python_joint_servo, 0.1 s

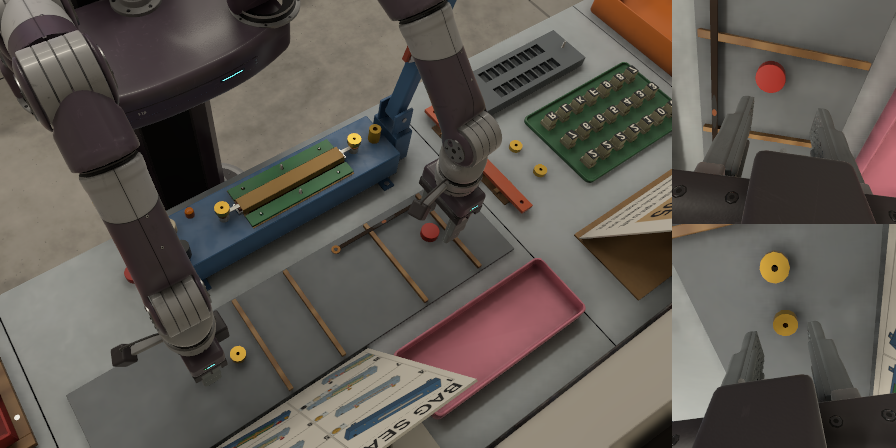R joints 2 44 22 73 0 41 -92, 533 -205 59, 0 0 -100, 100 0 0, 41. L joints 6 44 20 72 0 45 84, 539 239 79, -1 0 -100, 100 1 -1, 52. Torso joints 680. Base. Camera 868 -244 973, -40 32 -86, 56 83 5
right.servo_j([0.034, 0.764, 0.386, 1.279, -0.004, 0.713, -1.602])
right.gripper.move(0.041)
left.servo_j([0.106, 0.761, 0.345, 1.261, 0.002, 0.780, 1.471])
left.gripper.move(0.052)
torso.move(0.680)
base.move(0.000, 0.000, 0.000)

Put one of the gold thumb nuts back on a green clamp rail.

right.servo_j([0.034, 0.776, 0.388, 1.272, -0.004, 0.706, -1.579])
left.servo_j([0.106, 0.760, 0.346, 1.262, 0.002, 0.779, 1.472])
